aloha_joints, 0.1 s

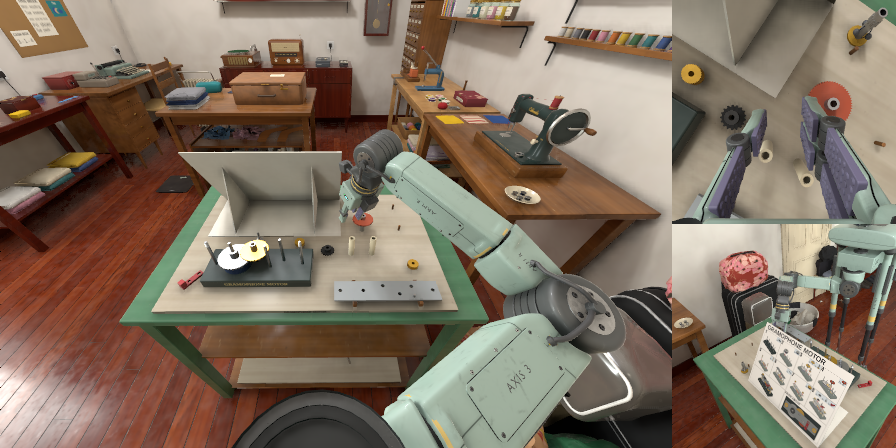R joints 75 88 -72 112 -94 85 13, 742 -137 888, 41 9 -91, 38 -92 8, 34. Torso joints 579. Camera 238 -14 1315, 73 -12 -67, -16 -99 0
[1.315, 1.544, -1.248, 1.960, -1.647, 1.485, 0.227, 0.28, 0.579]

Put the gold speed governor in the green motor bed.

[1.300, 1.532, -1.273, 1.810, -1.662, 1.461, 0.123, 0.28, 0.579]
